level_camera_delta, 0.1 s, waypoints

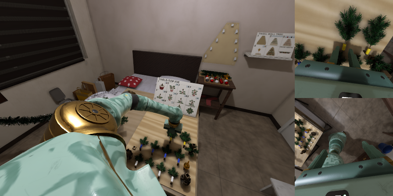R 384 187 -130, 0 100 0, 52 0 -85, 110. L 166 651 452, 1 100 -1, 93 -1 -38, 28. Base. Head 59 36. Camera 731, 0 59 81, 100 0 0

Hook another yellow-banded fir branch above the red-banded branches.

R499500500500500500500 L500506501
